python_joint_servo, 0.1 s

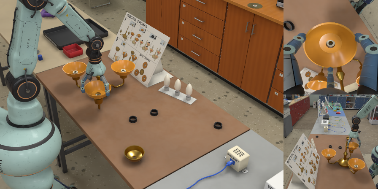R joints 23 5 133 5 36 -108, 297 -128 143, 0 0 -100, 14 99 0, 123, tips 0 -71 148, 60 33 147, -60 33 147. Torso joints 287. Base. Camera -790 -1125 1150, 67 46 -58, 56 -83 0
arm.servo_j([0.399, 0.082, 2.323, 0.085, 0.621, -1.891])
arm.gripper.move(0.123)
arm.move_thumb(0.000, -0.071, 0.148)
arm.move_index(0.060, 0.033, 0.147)
arm.move_middle(-0.060, 0.033, 0.147)
torso.move(0.287)
base.move(0.000, 0.000, 0.000)

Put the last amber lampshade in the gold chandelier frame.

arm.servo_j([0.398, 0.094, 2.328, 0.087, 0.605, -1.893])
arm.gripper.move(0.108)
arm.move_thumb(0.000, -0.061, 0.149)
arm.move_index(0.048, 0.025, 0.149)
arm.move_middle(-0.048, 0.025, 0.149)
